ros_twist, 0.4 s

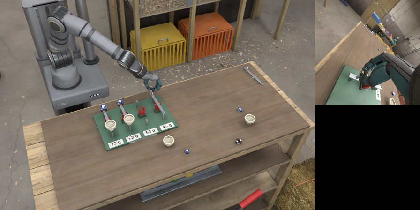R 365 356 116, 2 1 -100, 29 96 2, 15, tips 14 24 104, 20 52 106, 6 53 105. Base. Camera 1419 -42 1160, -65 26 -72, 38 93 -1

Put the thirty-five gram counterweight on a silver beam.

twist: {linear: {x: 0.000, y: -0.001, z: 0.001}, angular: {x: 0.01, y: -0.01, z: 0.01}}
gripper: {position: 0.001}
thumb: {thumb_x: -0.004, thumb_y: 0.000, thumb_z: 0.000}
index: {index_x: 0.000, index_y: 0.000, index_z: 0.000}
middle: {middle_x: 0.000, middle_y: 0.000, middle_z: 0.000}
cmd_vel: {linear: {x: 0.000, y: 0.000}, angular: {z: 0.000}}
